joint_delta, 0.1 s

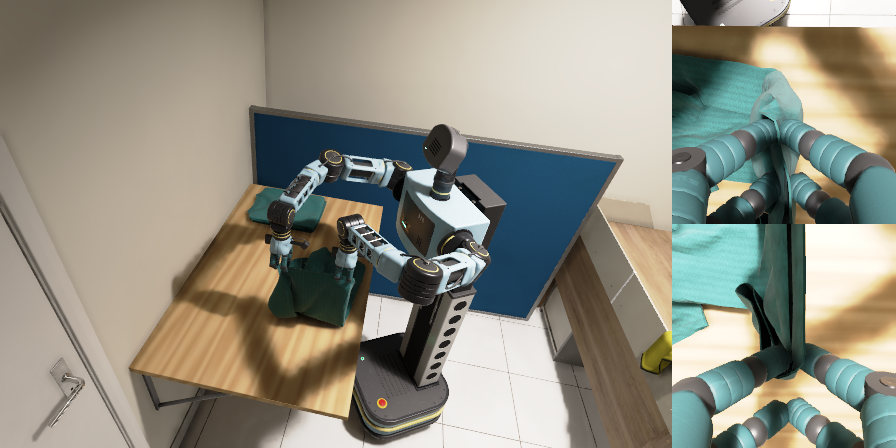R joints 104 13 -106 64 108 -85 -12, 563 -62 285, 0 0 -100, 50 87 0, 1, tips 18 -4 129, 19 13 132, -19 8 130, -19 -4 127. L joints 112 28 -104 115 -74 79 143, 376 44 284, 0 0 -100, 50 87 0, 0, tips 19 4 132, 19 -11 132, -19 -7 132, -19 9 131. Torso joints 758. Base. Camera 782 897 1259, -30 -72 -62, -94 33 8

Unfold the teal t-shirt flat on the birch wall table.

R505500500499503497499499t500506497i500491497m500495498r500506497 L504501505499506505499500t500469477i500544464m500542463r500458465 T493 B500500500
